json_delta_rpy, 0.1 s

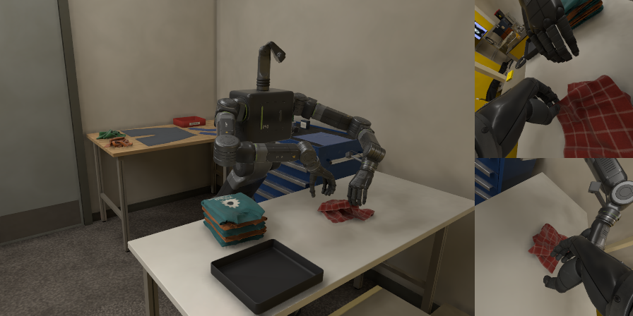R 416 -29 921, 0 1 -100, 8 100 1, 44, tips 15 17 124, 21 76 125, 4 77 125, -13 77 122, -28 78 110. L 508 91 885, 0 0 -100, -18 98 0, 0, tips 18 -46 121, 22 -59 126, 4 -55 125, -13 -52 122, -28 -53 109. Base. Camera 1322 -1121 1482, -77 57 -29, 59 81 2

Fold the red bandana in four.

{"right": {"position": {"x": 4.1, "y": 2.0, "z": -3.2}, "rotation": {"roll": 0.3, "pitch": 0.0, "yaw": -1.3}}, "left": {"position": {"x": -4.0, "y": 7.6, "z": 4.6}, "rotation": {"roll": 0.0, "pitch": -0.1, "yaw": 2.6}}}
